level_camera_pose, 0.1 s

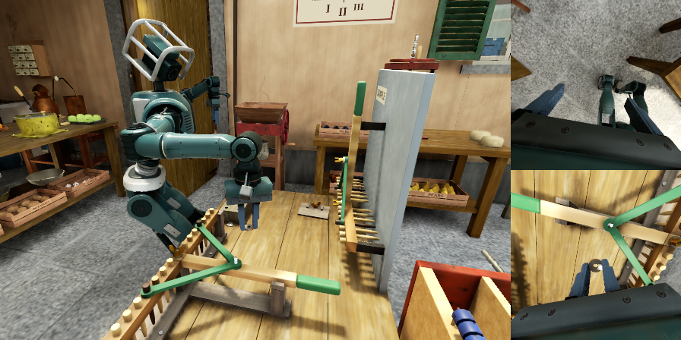R -20 381 583, 0 100 1, -98 0 -21, 22. L -234 293 1541, 0 100 0, 28 0 -96, 110. Base. Camera 571, 0 37 93, 100 1 0
R495595396500600501402500479022 L442573635500600500528500404110 B500500500

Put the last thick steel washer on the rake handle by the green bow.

R491596385500600500402500479000
